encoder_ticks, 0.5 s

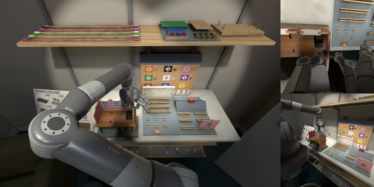R joints -64 63 -87 110 32 89 40, 546 18 237, -3 -12 -99, -30 -95 12, 0, tips 0 -10 175, 30 108 170, 0 12 177, -30 96 176. Torso joints 777. Base. Camera 18 132 890, 68 -21 -70, -30 -96 0
1324,2762,1062,3305,2418,3060,2499,0,0,-10,175,30,108,170,0,12,177,-30,96,176,777,0,0,2048

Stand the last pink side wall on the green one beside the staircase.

1327,2767,1068,3306,2427,3054,2500,0,0,6,168,30,108,170,0,-15,163,-30,95,176,777,0,0,2048
